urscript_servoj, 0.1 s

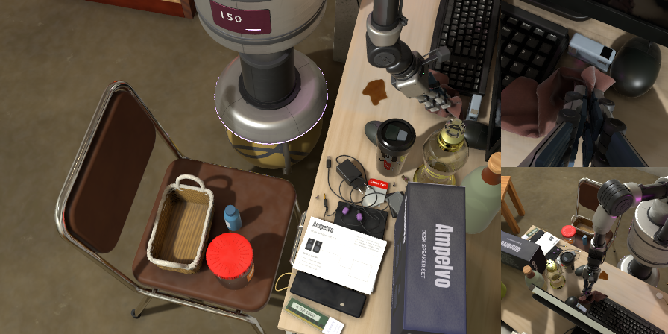R joints -60 65 111 136 32 5, 207 488 794, -10 57 -82, 99 17 0, 4. Torso joints 128. Camera 1095 390 2167, -40 -19 -90, -27 96 -8
servoj([-1.0394, 1.1354, 1.9315, 2.3650, 0.5564, 0.0875])
rq_move(246)
set_torso([0.128])

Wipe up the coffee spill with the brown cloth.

servoj([-1.0349, 1.0305, 2.0131, 2.3305, 0.5389, 0.1223])
rq_move(255)
